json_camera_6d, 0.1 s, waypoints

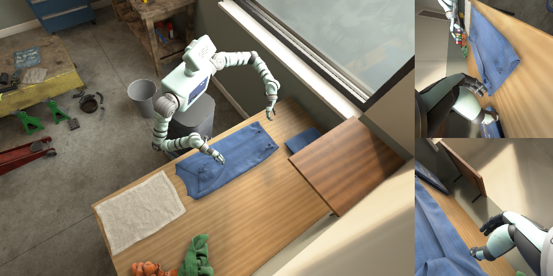R 77 142 1337, 46 70 54, 66 14 -74, 36, tips 13 15 104, 18 63 105, 3 64 105. L 448 -148 1512, 48 71 51, 59 -70 40, 45, tips 13 -11 105, 18 -68 105, 3 -68 105. Base. Camera 1342, 3 -48 -88
{"right": {"position": [0.077, 0.142, 1.337], "rotation": [0.594, -0.697, 0.400, 0.661, 0.140, -0.737], "gripper": 0.036, "thumb": [0.013, 0.015, 0.104], "index": [0.018, 0.063, 0.105], "middle": [0.003, 0.064, 0.105]}, "left": {"position": [0.448, -0.148, 1.512], "rotation": [-0.644, -0.109, 0.757, 0.594, -0.696, 0.405], "gripper": 0.045, "thumb": [0.013, -0.011, 0.105], "index": [0.018, -0.068, 0.105], "middle": [0.003, -0.068, 0.105]}, "base": [0.000, 0.000, 0.000]}

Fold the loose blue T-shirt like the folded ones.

{"right": {"position": [0.077, 0.142, 1.337], "rotation": [0.596, -0.696, 0.400, 0.654, 0.133, -0.745], "gripper": 0.037, "thumb": [0.013, 0.014, 0.104], "index": [0.018, 0.064, 0.105], "middle": [0.004, 0.064, 0.105]}, "left": {"position": [0.448, -0.148, 1.512], "rotation": [-0.642, -0.107, 0.759, 0.593, -0.697, 0.404], "gripper": 0.045, "thumb": [0.013, -0.010, 0.105], "index": [0.018, -0.068, 0.105], "middle": [0.003, -0.068, 0.105]}, "base": [0.000, -0.008, 0.033]}
